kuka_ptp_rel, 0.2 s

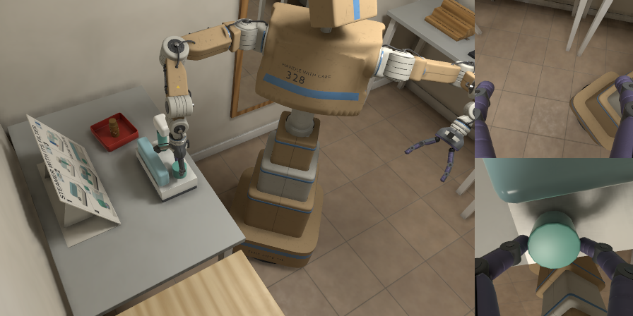R joints 97 48 -116 82 -69 7 -88, 418 -412 114, 0 0 -100, -84 -54 0, 49, tips 0 -33 146, 0 32 147. L joints 116 120 -93 126 -74 22 163, 269 451 269, 53 -42 -73, -54 -84 9, 126, tips 0 75 146, 0 -74 147. Torso joints 560. Base. Camera 1315 -55 1320, -64 -10 -76, -24 97 7

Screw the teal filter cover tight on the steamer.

R: PTP_REL {A1 -0.53, A2 0.14, A3 0.97, A4 -0.17, A5 -0.57, A6 -0.38, A7 4.78}
R: GRIP(33.6)
